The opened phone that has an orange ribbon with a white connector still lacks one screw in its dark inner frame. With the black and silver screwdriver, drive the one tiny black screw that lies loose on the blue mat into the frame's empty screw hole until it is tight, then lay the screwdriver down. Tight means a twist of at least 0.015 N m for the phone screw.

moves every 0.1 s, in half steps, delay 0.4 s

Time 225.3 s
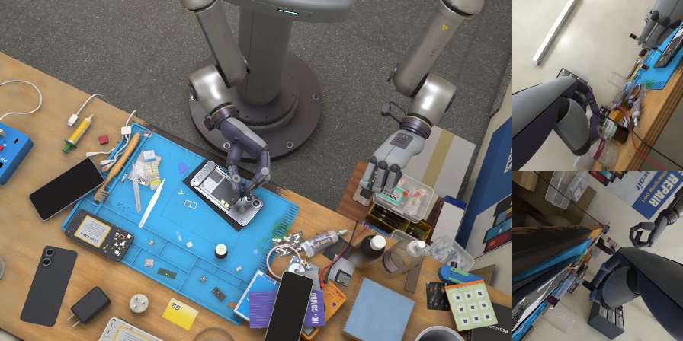C568 R509769346486509401599507487005t514539637i523561638m506560637r488559633 L578760339486570430564560547000t516458612i524444613m505468584r489472574

Li500497502m500500498r500500499
R501512502502504499500 Lt500502501i500498501m500499502r500500502
R504512503502510499500 Lt501500500i500500499m500499505r500499505
R504512503502516499500 Lt501495498i499505497m500499505r500500505
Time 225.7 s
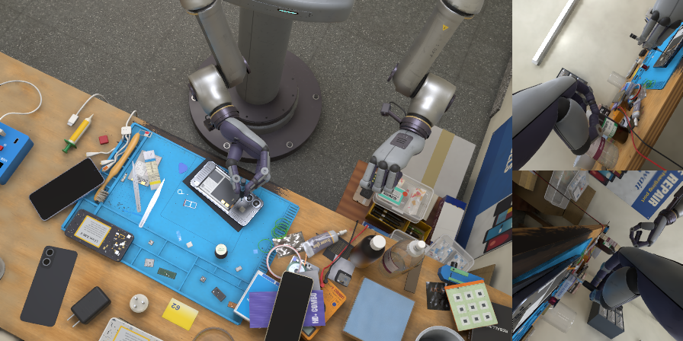C568 R509769346486509401599506487005t514539637i523561638m506560637r488559634 L578760339486570430564561547000t516456611i523446611m506468583r489471572

R504512503503520501500t509534484r500497499 Lt502491495i500508494m500500501r500500501
R504512503503516501500 Li499508495m500500497r500500497
Lt501496498i500504498m500501495r500500495
Lt501500500i500500501m500501495r500501496
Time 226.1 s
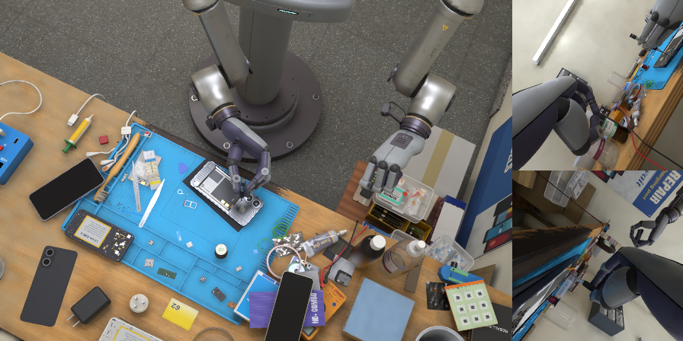C568 R509769346484509402599506485005t514539637i523561638m506560637r488559634 L578760339486570430564560547000t516458612i524444613m506468582r489472572

Lt500502501i500498501m500500496r500501497
Li500498501m500500501r500500501
R499512503504502498500 Lm500499505r500499504
R500512500503504496500 Lt500500499i500500499m500499507r500499506
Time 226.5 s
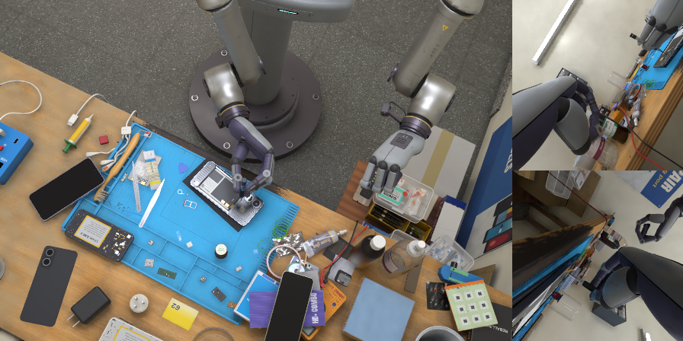C568 R509769346473508404596505474005t514539637i523560638m506560637r488559634 L578760339486570430564560547000t516456611i523446612m506468582r489471573

R502512499503512496500t510535484 Lt501495497i500504497
R504512500501522497500 Lt502492495i500507494m500500501r500500501
R505512502502518499500 Li499506495m500501495r500500496
Lt501498499i500502499
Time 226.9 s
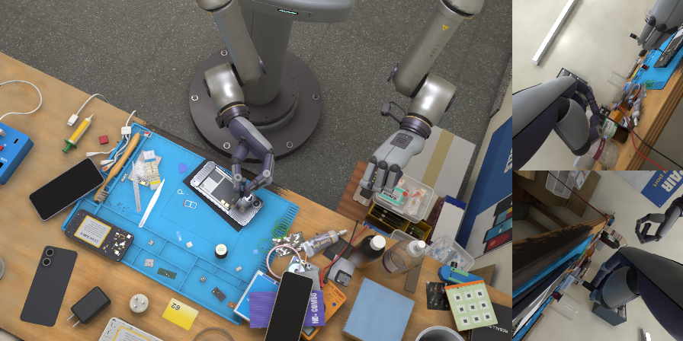C568 R509769346473509404596505473005t514539637i523560638m505560637r488559634 L578760339486570430564560547000t516458612i524444613m506468581r489472572

Lt500502501i500498502m500501495r500501496
Lm500500499r500500498
Lt500502501i500498501m500499503r500500502
R501512502502502499500 Lt501500500i500500499m500499506r500500505
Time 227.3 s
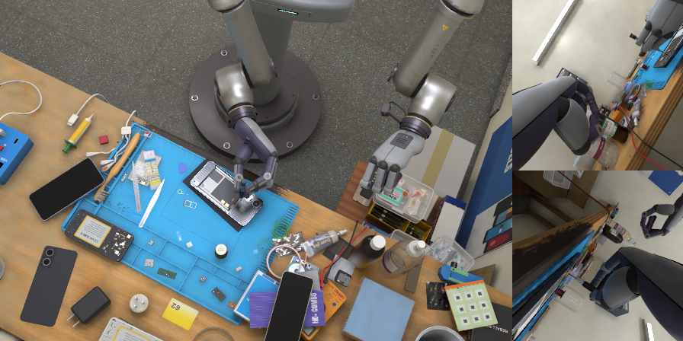C568 R509769345462509408593503463005t514539637i523560637m506560637r488559634 L578760339486570430564560547000t516456611i523446611m506468584r489471575

R501512502501506497500 Lt501495498i500504497r500500505
R503512501501512497500 Lt501491495i499508494m500500501r500500501
R504512500502520499500t511535484 Lt501492496i499507496m500500496r500500496
R504512500503518501500 Lt501498499i500502499m500501495r500500495
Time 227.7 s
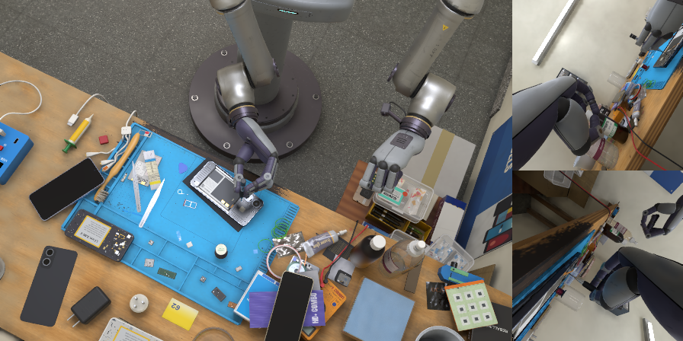C568 R509769345462509408592503462005t514539637i523560637m506560637r488559634 L578760339486570430564560547000t516458612i524444613m506468582r489472572

Lt500502501i500498502m500501495r500501496
Lm500500498r500500499
Lm500499503r500500503
Rt506535484r500497499 Lt501499499i500501499m500499506r500499505
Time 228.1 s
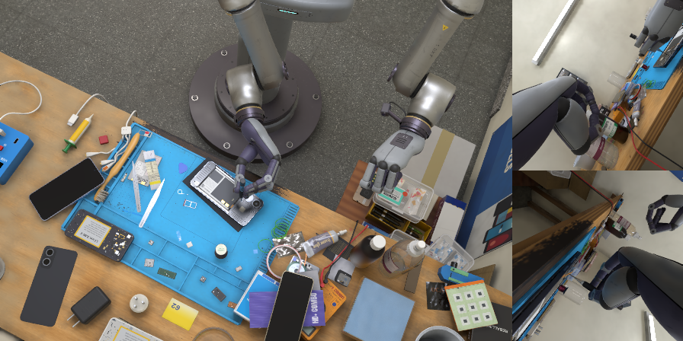C568 R509769345452508412588502452005t517538637i523560637m505560636r488559634 L578760339486570430564560547000t516456611i523446611m505468583r489472573

Lt501495497i500504496
Lt502491495i500508494m500500501r500500501
R502512504503502501500 Lt501494497i500505496m500501495r500501496
R504512503503506501500t505535484m500491495 Lt501499500i500501500
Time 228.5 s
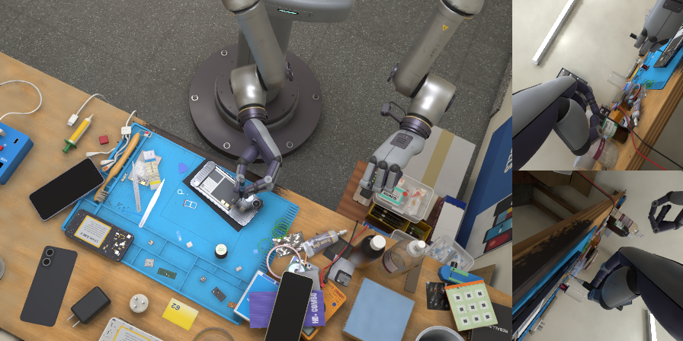C568 R509769345451508413587502451005t518538637i523560637m505559636r488558634 L578760339486570430564560547000t516458612i523444613m506468582r489472573

R504512500503512501500 Lt500502501i500498502m500501495r500501496
R504512500502516499500 Lm500499500r500499500
Lm500499504r500499503
Lt501499499i500501499m500499507r500499506
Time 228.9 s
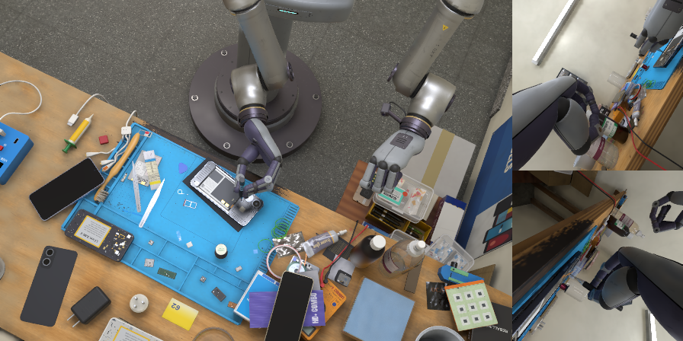C568 R509769345450508414586503450005t518538637i523560637m505559636r488558634 L578760339486570430564560547000t516456611i523446611m506468582r489472573

Lt501494497i500505496m500500505r500500504
Lt501492495i499507494m500500499r500500499
R499512503503502501500t504535484i498479489r500497499 Lt501495498i500504497m500501495r500500495
R500512500503504501500 Lt501500500i500500501m500501495
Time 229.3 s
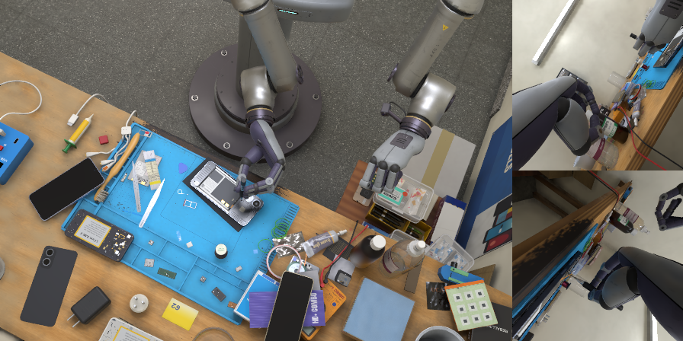C568 R509769345443508418582503443005t517538637i523559637m506559636r488558634 L578760339486570430564560547000t516458612i523444613m506468583r489472573

R502512499504506503500 Lt500502501i500497502m500501495r500501496
R502512499503512501500 Lt500502501m500499500r500500501
R502512499502518499500 Lm500499504r500500504
Lt501498499i500502498m500499507r500499506
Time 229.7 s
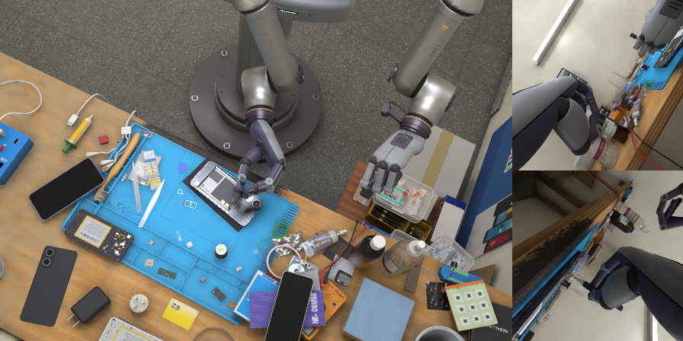C568 R509769345442508419582503442005t517538637i523559637m506559636r488558634 L578760339486570430564560547000t516456611i523446611m505468582r489472572

R501512502504504500500 Lt501494497i499506496
Lt502491495i500509494m500500499r500500499
Lt501494497i499506497m500501495r500500495
Rt503535484r500496498 Lt501499500i500501500
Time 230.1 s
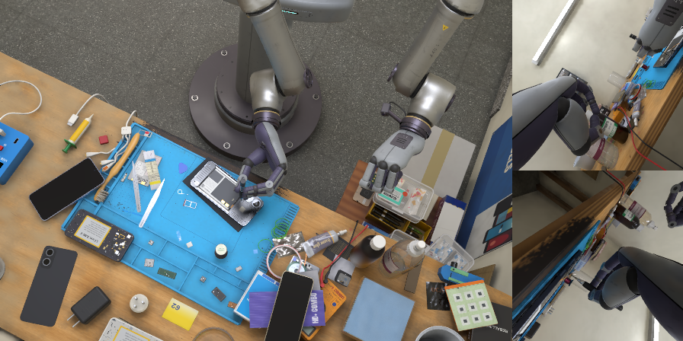C568 R509769344435508424576504435005t517538637i523559637m505559636r488558634 L578760339486570430564560547000t516458612i524443613m505468583r489472573

R501512502502504499500 Lt500502501i500498502m500501495r500501496
R500514500502508499500 Li500498501m500499500r500501500
R502514499502516499500 Lm500499504r500500503
R502512499502520499500 Lt501498499i500501499m500499507r500499506
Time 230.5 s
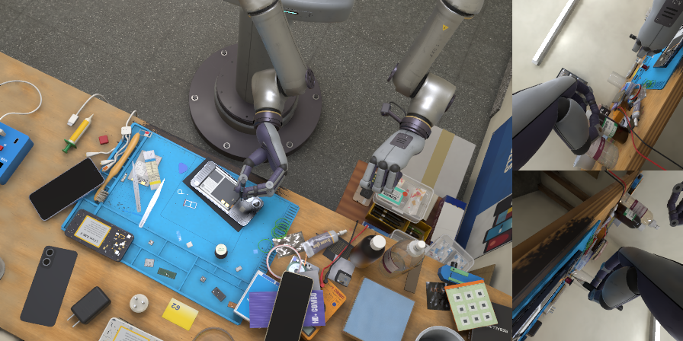C568 R509769344434508425575504435005t517538637i523559637m506559636r488558634 L578760339486570430564560547000t516456611i523446612m506468582r489471573

Lt501494497i499505496m500500504r500499504
R501512502503504501500 Lt502491495i500508494m500500499r500499500
Lt501494497i500505496m500501495r500500495
Lt501499500i500501500m500501495
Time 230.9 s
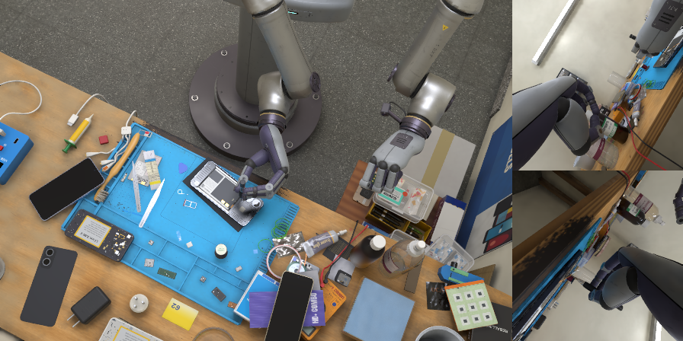C568 R509769344430508429571504430005t516538637i523559637m505559636r488558634 L578760339486570430564560547000t516458612i523444613m505468582r489472572

R499512503502502499500 Lt500502501i500498501m500501495r500501497
R499514503501504497500 Li500498501m500499500r500501500
R501514502501506497500 Lt500502500m500499504r500500503
R502512499501512497500 Lt501499499i500501499m500499507r500499506
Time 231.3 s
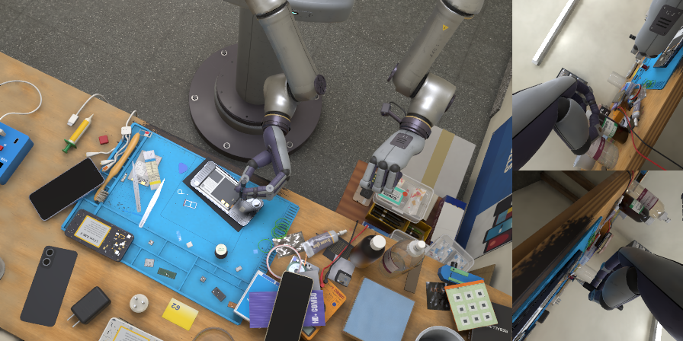C568 R509769344426508433567504426005t516538637i523559637m505559636r488558634 L578760339486570430564560547000t516456611i523446611m506468582r489471572

R504512498502516499500 Lt501494497i499505496r500499504
R502512499502512499500 Lt502491495i500508494m500500499r500500499
Lm500500496r500500496
Ri498480490 Lt501497499i500502499m500501495r500501495
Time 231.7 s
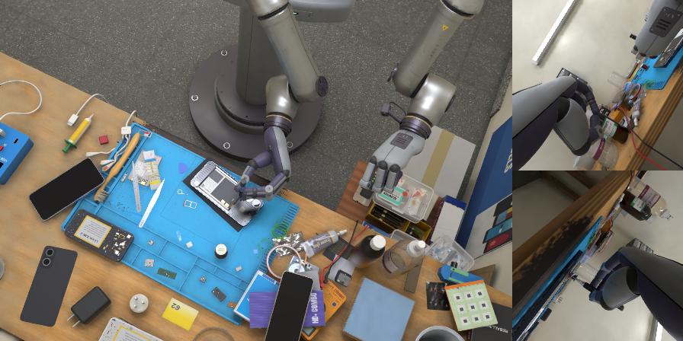C568 R509770344423508436564503423005t515538637i523559637m506559636r488558634 L578760339486570430564560547000t516458612i524444613m505468583r489472573

Lt500502501i500498501m500501495r500501496
R501510502 Lt500503501i500497502m500500497r500500498
R501504502 Li500498501m500499502r500499502
R500498500 Lt501499499i500501499m500499506r500499506
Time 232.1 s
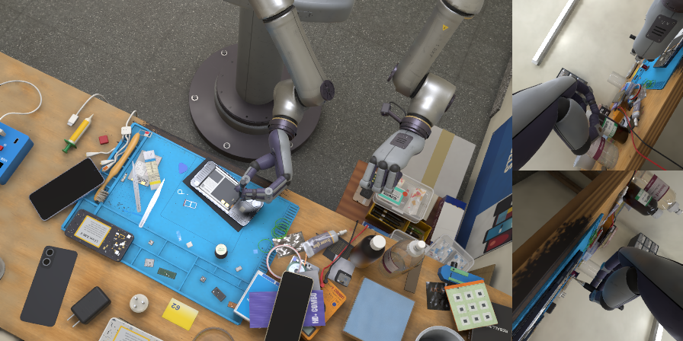C568 R509770344419509442559503419005t514538637i523559637m506559636r488559634 L578760339486570430564560547000t516456611i523446611m506468583r489471573

R501492497 Lt501494497i499506496r500500505
R501490497 Lt501491495i499508494m500500501r500500501
R502492499 Lt501492496m500500497r500500496
Lt501497499i500502499m500501495r500500495
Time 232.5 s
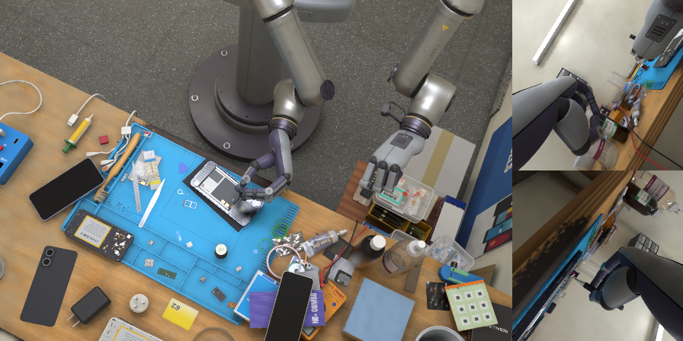C568 R509770344419509442559503419005t515538637i523559637m506559636r488559634 L578760339486570430564560547000t516458612i524444613m506468581r489472572

Lt501501501i500498502m500501495r500501496
Lt500502501m500500497r500501499
R500498500500496500500t506541480i498478488m500490495r500494498 Lt500502501i500498501m500500503r500500502
R497498504500484500500t507544477i498475487m500489494r500494497 Lm500499506r500499505
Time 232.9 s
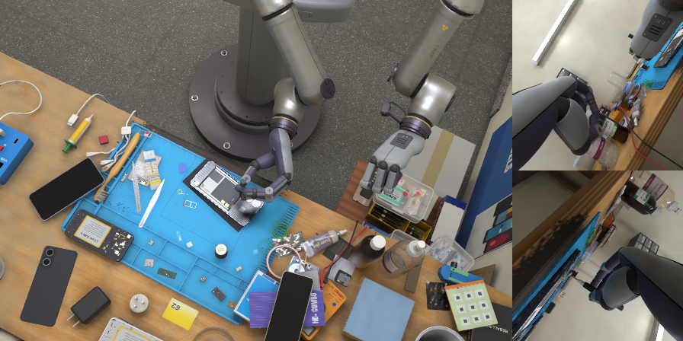C568 R509769344419509442559503419005t515538637i523559637m506559636r488558634 L578760339486570430564560547000t516456611i523446611m506467583r489471574

R495498504500472500500t507545476 Lt501496498i500503497m500499507r500499506
R495498507500462500500i498475486r500494497 Lt502492496i500508495m500500502r500500502
R493498508499454498500i498474486 Lt502491495i500508494m500500498r500500498
R490500507499452498500 Lt501495497i500505497m500501495r500500495
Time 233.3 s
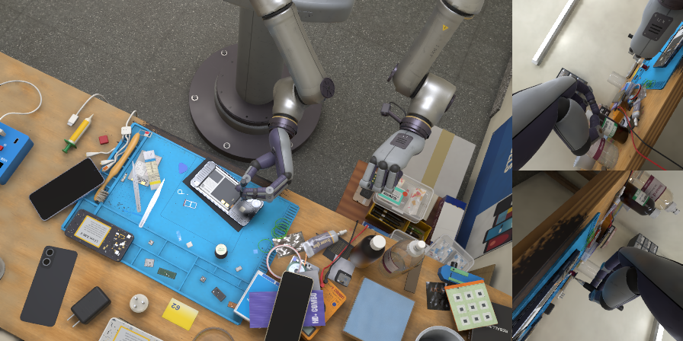C568 R509768344421509440561503421005t515538637i523559637m505559636r488558634 L578760339486570430564560547000t516458612i524444613m505468581r489472572

R490502507500452500500 Lt501499500i500501500m500501495r500500495
R491502504500452500500 Lt500502501i500498502m500501495r500501497
R491502504499452498500 Lt500502501m500499500r500500501
R490502503499456498500 Li500498500m500499504r500500504
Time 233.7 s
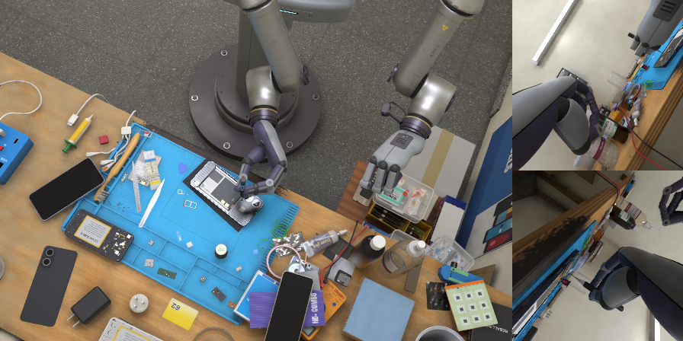C568 R509768344443510419582503443004t516538637i523560637m506559636r488558633 L578760339486570430564561547000t517456611i523446611m506468584r489472574

R492502502500466500500 Lt500499499i500501499m500499507r500499506
R494502501500480500500 Lt501494497i499505496r500500504
Lt502491495i500508494m500500501r500500499
Lm500500496r500500496
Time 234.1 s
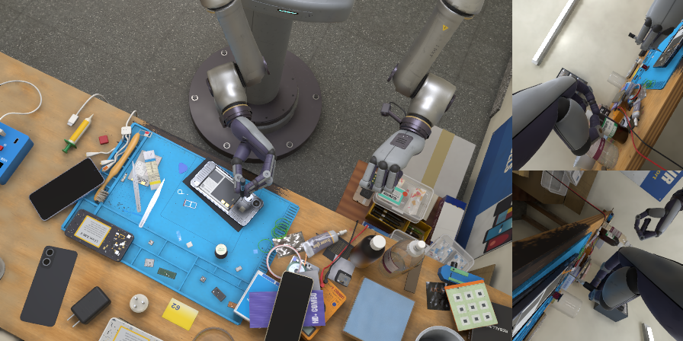C568 R509768345470510405596502470004t516538637i523560637m506559636r488558633 L578760339486570430564561547000t516458612i523445613m505468579r489472571

Lt501497498i500502498m500501495r500500495
Lt500502501i500498501m500501495r500501496
Lt500503501r500500498
Li500498501m500500502r500500502
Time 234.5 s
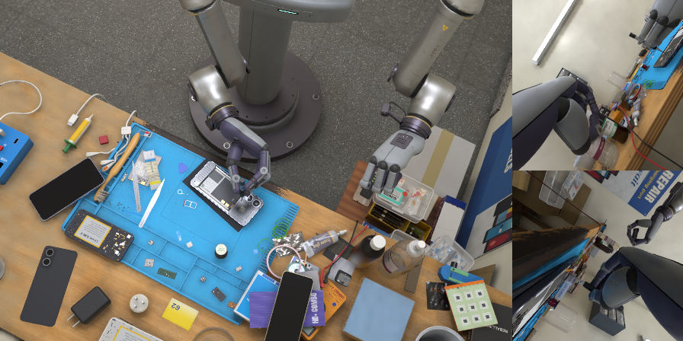C568 R509769346486511401599502487004t516538637i523560637m505559636r488558633 L578760339486570430564561547000t516456611i523446611m506467585r489472575

R500504500497500504500 Lm500499505r500499505
Lt501496498i500504498m500499507r500499506
R500504500 Lt502491495i500508495m500499503r500500502
R500500500498500501500 Lt502491495m500500498r500500498
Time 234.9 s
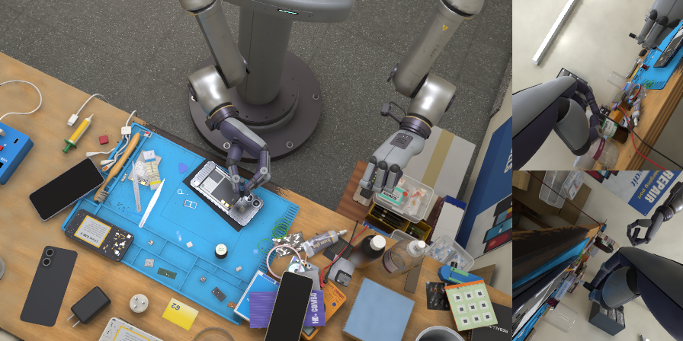C568 R509769346486510401599502486004t516538637i523560637m506559636r488558633 L578760339486570430564560547000t516458612i524444612m505468580r489472570

Lt501494497i499504497m500501495r500501495
Lt501499500i500501500m500501495
Lt500502501i500498502m500501495r500501496
Li500498501m500499500r500499500
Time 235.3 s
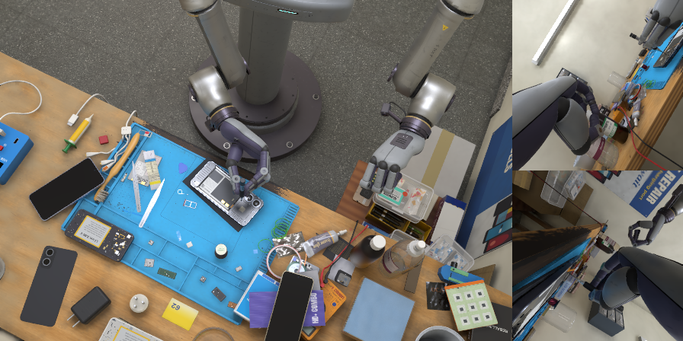C568 R509770346486509401599503486004t516538637i523560637m505559636r488558633 L578760339486570430564560547000t516456611i523446611m505467586r489471575

Lm500499504r500499504
R500502500 Lt501498499i500501499m500499507r500499506
R500504500 Lt501494497i500505496
Lt501491495i499508494m500501500r500500499
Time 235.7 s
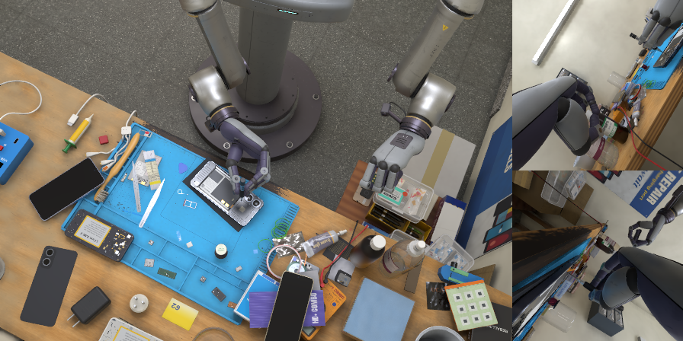C568 R509769346486508401599503486004t516538637i523560637m505559636r488558633 L578760339486570430564560547000t516457612i523445613m505468579r489472570

Lt501495497i500505496m500501495r500501496
Lt501500500i500501500
Lt500503501i500497502m500501495r500501496
Lm500499500r500499500
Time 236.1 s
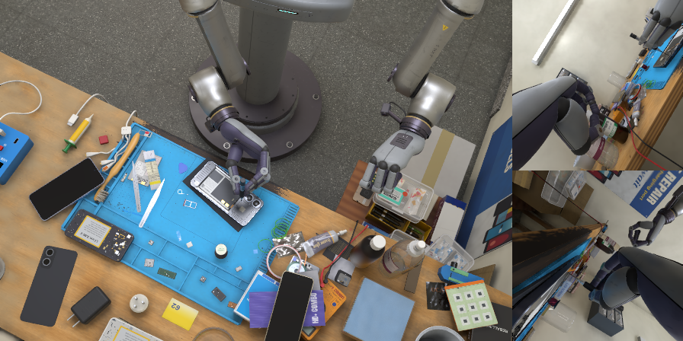C568 R509770346486508401599503486004t516538637i523560637m505559636r488558633 L578760339486570430564560547000t516456611i523446612m506467586r489471576

R500504500503500501500 Lm500499504r500499503
R500506500 Lt501498499i500502499m500499507r500499506
R500508500 Lt501493497i499506496m500499505r500500504
R501512502502500499500 Lt502490495i499509494m500500499r500500499
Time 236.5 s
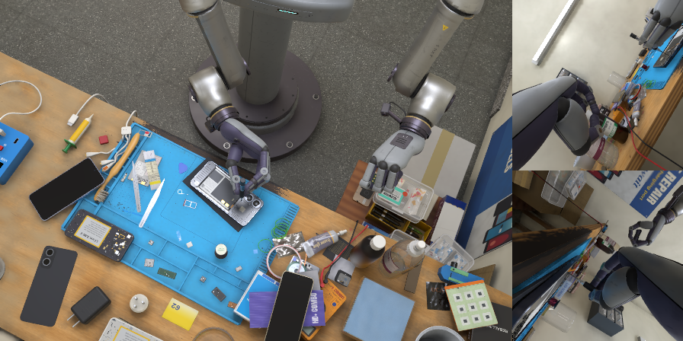C568 R509770346486508401599503486004t516538637i523560637m505559636r488558633 L578760339486570430564560547000t516457611i523445612m506469580r489472571

Lm500500496r500500496
R499514503 Lt501497498i500502498m500501495r500501495
R499514503504500500500 Lt501501500i500498501m500501495
Lt500502501i500497501m500500497
